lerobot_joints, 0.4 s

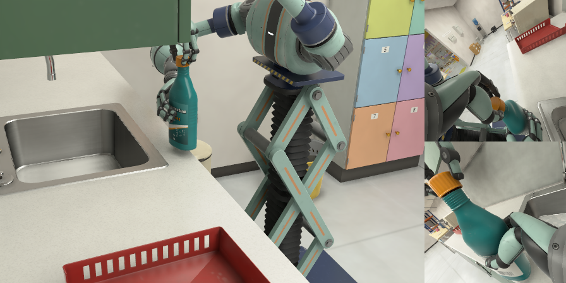R joints 67 40 -85 122 -149 26 -65, 450 85 131, -22 88 -42, 97 25 0, 55, tips 13 12 124, 21 81 125, 4 82 126, -12 82 122. L joints 137 6 -124 88 135 -109 169, 455 85 290, -3 -1 -100, 35 -94 0, 30, tips 15 -23 124, 24 -66 125, 6 -70 125, -10 -43 56. Torso joints 442. Camera 1009 1513 748, -38 -82 -42, -91 41 3
{"right_j1.pos": 66.8, "right_j2.pos": 39.6, "right_j3.pos": -85.2, "right_j4.pos": 121.7, "right_j5.pos": -149.0, "right_j6.pos": 26.1, "right_j7.pos": -65.1, "right_grip.pos": 57, "right_thumb_x.pos": 13.2, "right_thumb_y.pos": 11.9, "right_thumb_z.pos": 124.4, "right_index_x.pos": 20.9, "right_index_y.pos": 80.6, "right_index_z.pos": 125.4, "right_middle_x.pos": 3.7, "right_middle_y.pos": 82.2, "right_middle_z.pos": 125.6, "right_ring_x.pos": -11.9, "right_ring_y.pos": 81.9, "right_ring_z.pos": 121.7, "left_j1.pos": 136.9, "left_j2.pos": 5.8, "left_j3.pos": -124.2, "left_j4.pos": 87.8, "left_j5.pos": 134.8, "left_j6.pos": -108.9, "left_j7.pos": 168.9, "left_grip.pos": 31, "left_thumb_x.pos": 15.1, "left_thumb_y.pos": -22.7, "left_thumb_z.pos": 124.1, "left_index_x.pos": 24.1, "left_index_y.pos": -65.6, "left_index_z.pos": 125.2, "left_middle_x.pos": 5.8, "left_middle_y.pos": -69.8, "left_middle_z.pos": 124.9, "left_ring_x.pos": -10.1, "left_ring_y.pos": -43.1, "left_ring_z.pos": 55.8, "t1.pos": 442.5}

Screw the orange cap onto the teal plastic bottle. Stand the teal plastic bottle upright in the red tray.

{"right_j1.pos": 66.8, "right_j2.pos": 39.7, "right_j3.pos": -85.2, "right_j4.pos": 121.8, "right_j5.pos": -149.0, "right_j6.pos": 26.1, "right_j7.pos": -65.1, "right_grip.pos": 41, "right_thumb_x.pos": 15.1, "right_thumb_y.pos": 46.8, "right_thumb_z.pos": 116.6, "right_index_x.pos": 21.2, "right_index_y.pos": 61.9, "right_index_z.pos": 122.4, "right_middle_x.pos": 3.7, "right_middle_y.pos": 70.2, "right_middle_z.pos": 123.3, "right_ring_x.pos": -11.4, "right_ring_y.pos": 76.0, "right_ring_z.pos": 121.2, "left_j1.pos": 136.3, "left_j2.pos": 5.8, "left_j3.pos": -124.4, "left_j4.pos": 88.7, "left_j5.pos": 134.5, "left_j6.pos": -107.9, "left_j7.pos": 169.6, "left_grip.pos": 16, "left_thumb_x.pos": 16.0, "left_thumb_y.pos": -46.6, "left_thumb_z.pos": 117.7, "left_index_x.pos": 22.4, "left_index_y.pos": -55.6, "left_index_z.pos": 122.5, "left_middle_x.pos": 5.6, "left_middle_y.pos": -57.0, "left_middle_z.pos": 120.1, "left_ring_x.pos": -10.1, "left_ring_y.pos": -42.7, "left_ring_z.pos": 55.8, "t1.pos": 442.5}
